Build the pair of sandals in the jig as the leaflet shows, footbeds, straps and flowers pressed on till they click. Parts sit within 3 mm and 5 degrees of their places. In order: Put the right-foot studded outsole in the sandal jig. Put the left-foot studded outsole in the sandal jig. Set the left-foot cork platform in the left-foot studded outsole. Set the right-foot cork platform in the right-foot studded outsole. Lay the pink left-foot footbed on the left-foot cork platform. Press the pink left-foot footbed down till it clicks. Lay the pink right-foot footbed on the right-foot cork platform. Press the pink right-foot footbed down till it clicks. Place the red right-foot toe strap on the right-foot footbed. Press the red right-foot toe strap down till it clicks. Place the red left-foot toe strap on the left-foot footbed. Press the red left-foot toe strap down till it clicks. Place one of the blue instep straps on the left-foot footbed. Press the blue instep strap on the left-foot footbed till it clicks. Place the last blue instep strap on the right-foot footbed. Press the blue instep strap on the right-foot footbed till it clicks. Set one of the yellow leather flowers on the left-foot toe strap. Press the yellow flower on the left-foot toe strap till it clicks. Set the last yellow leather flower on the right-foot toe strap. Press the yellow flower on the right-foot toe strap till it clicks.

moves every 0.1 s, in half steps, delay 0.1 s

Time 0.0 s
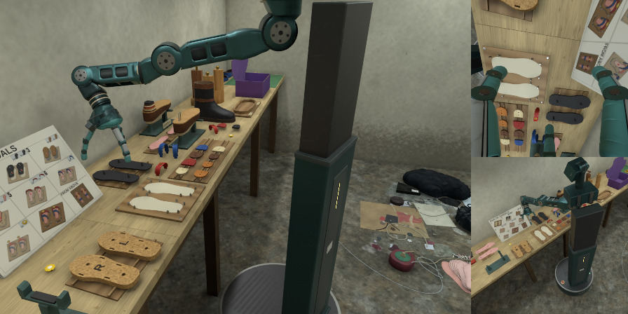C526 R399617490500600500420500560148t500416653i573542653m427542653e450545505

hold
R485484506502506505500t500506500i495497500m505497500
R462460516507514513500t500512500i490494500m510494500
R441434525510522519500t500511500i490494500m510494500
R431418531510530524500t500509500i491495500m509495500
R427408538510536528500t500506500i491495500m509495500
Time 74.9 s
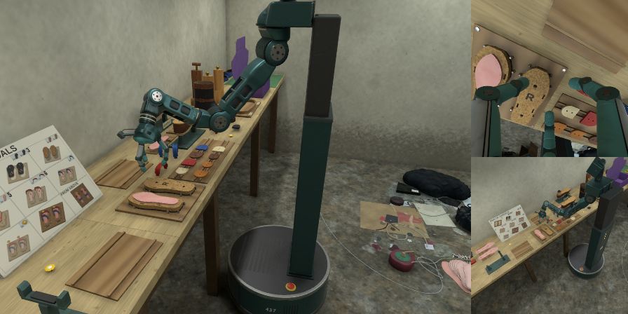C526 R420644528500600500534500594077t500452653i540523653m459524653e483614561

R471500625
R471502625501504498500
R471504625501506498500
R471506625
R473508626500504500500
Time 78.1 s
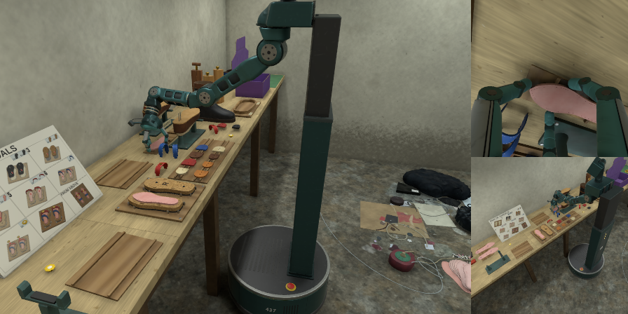C526 R403664607500600500534500594066t500460653i536521653m463521653e472601602

Rt500502499i496498499m504498499
Rt500505497i492496497m509495497
Rt500509496i488493495m513493495
Rt500509497i488494496
Rt500507498
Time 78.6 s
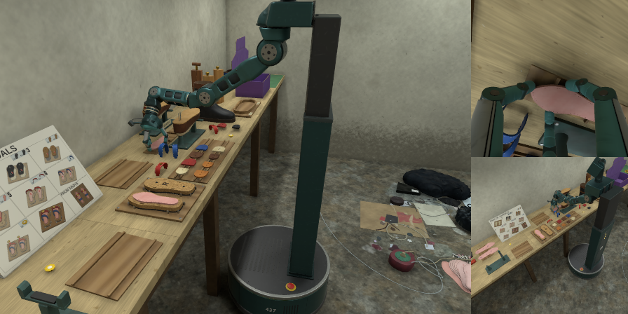C526 R403664607500600500534500594060t500464652i534519652m465520653e472601602

Ri489494497
Ri489494497
Ri489495497
R500496500
R500474500i489495497m513494497
R500444500i488495497
R500410500t500506499i488495497
R500384500i488495497m513494497
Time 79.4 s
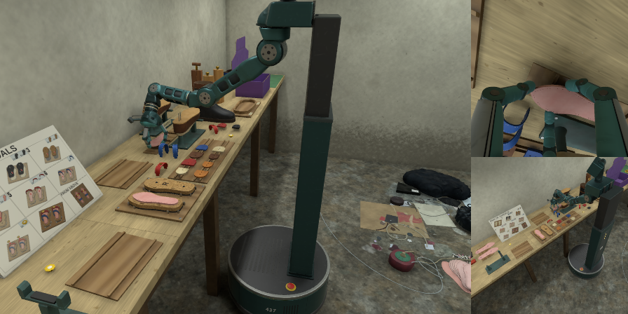C526 R403657607500600500534500594060t500464652i534519652m465520652e472601602

R500372500i488495497m513494497
R500380500501500503500i488496497m513494496
R502426501506500522500i488496497m513494496
R504474500514498542500i488496497m513494496
R506498497519498553500i488496497m513494497
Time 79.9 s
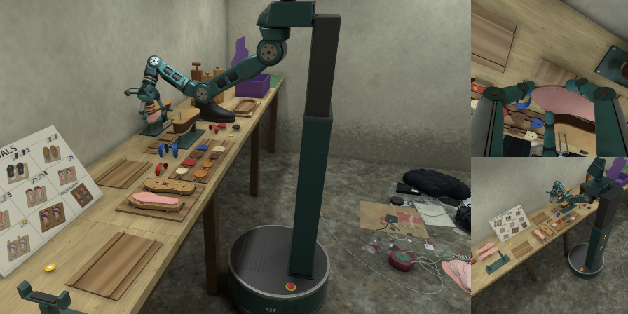C526 R403628607492600503534500594060t500464652i534519652m465520652e470598603

R506500497522498560500i488496497m513494497
R507498495526494557500i488496497m513494497
R506492494528488549500i488496497m514494497
R505488487536476533500i488496497m514494497
R504490475548464512500i487497497m514494497
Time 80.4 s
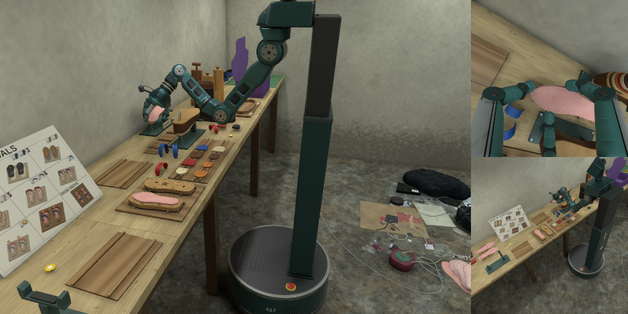C526 R403626606444580520529496595060t500464652i534519652m465520652e490620595

R503496470552458501500i487497497m514494496
R505502466552456501500i487497497m514494496
R507508465551456503500i487497497m514494497
R507508465548456503500i487497497m513495497
R507510465546458502500i487497497m513495497
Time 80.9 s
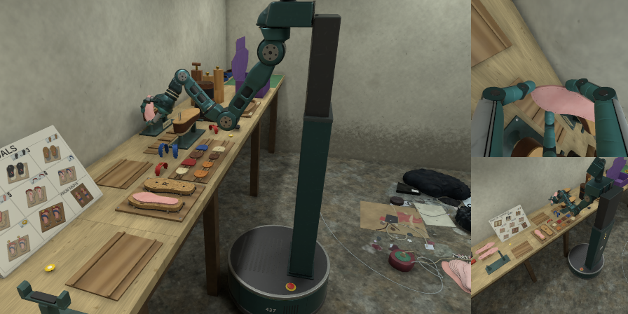C526 R404625598428563529494453588060t500464652i534519652m465520652e494624588

R507512465545458501500i487497497m514494497
R506516467543458501500i487497497m514494497
R505514466541458500500i487497497m514494497
R507516465539458499500i487497497m514494497
R506514467539458499500i487497497m514494497
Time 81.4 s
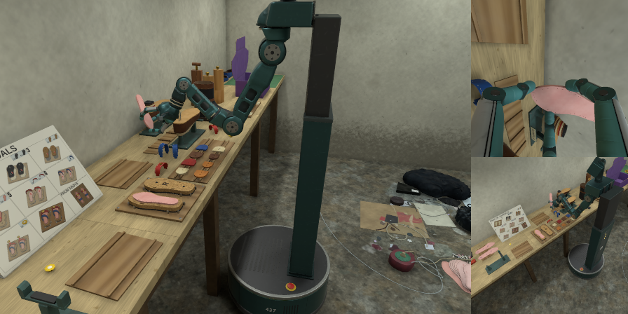C526 R406629589416551521466422552060t500464652i534519652m465520652e499627582

R506516467539458499500i487497497m514494496
R505516466538458498500t500505499i487497497m514494496
R505516466537460495500i487498497m514494496
R505518466537460495500i487498497m513495497
R506518464536458492500i487498497m513495497
